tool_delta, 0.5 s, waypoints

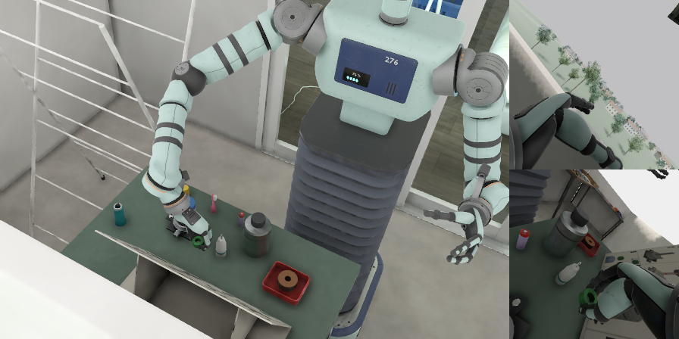R -73 1108 813, 0 100 0, 81 0 -58, 20, tips 13 21 104, 20 54 105, 4 53 105. L 396 782 611, -96 -14 -24, -25 1 97, 81, tips 13 10 103, 18 -89 104, 3 -89 105. Base. Camera 1188, 4 72 69, 100 -6 0

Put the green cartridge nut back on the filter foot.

R507487437499500460486t501517495i499490497m500492497 L500500500500500500500 B500500500
